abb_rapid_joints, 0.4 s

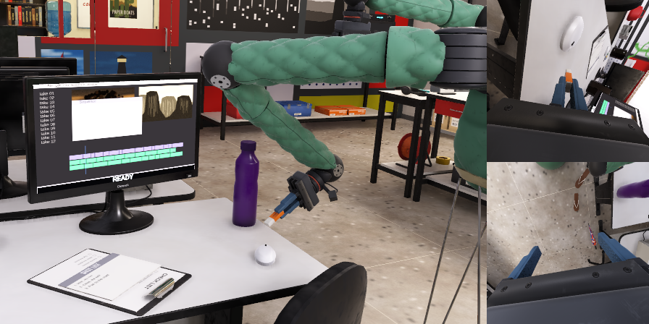R joints 99 24 -84 103 100 -97 81, 702 58 1246, 0 0 -100, 0 100 0, 110. L joints 86 46 -133 120 63 -111 93, 512 398 827, -11 84 -54, -8 53 84, 11. Torso joints 756. Camera -815 1244 1377, 85 -46 -25, -46 -89 5
T_ROB_R: MoveAbsJ [99.2,23.7,-84.1,103.5,100.0,-97.3,80.9], vmax, fine, tool0;
T_ROB_R: g_MoveTo 110.0;
T_ROB_L: MoveAbsJ [86.0,45.9,-132.6,120.4,62.8,-111.4,93.4], vmax, fine, tool0;
T_ROB_L: g_MoveTo 10.6;
Set_torso [756.3];

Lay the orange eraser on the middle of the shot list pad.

T_ROB_R: MoveAbsJ [99.1,23.8,-84.1,103.4,99.9,-97.2,80.7], vmax, fine, tool0;
T_ROB_L: MoveAbsJ [90.2,56.3,-138.3,121.1,54.3,-108.0,85.4], vmax, fine, tool0;
T_ROB_L: g_MoveTo 0.0;
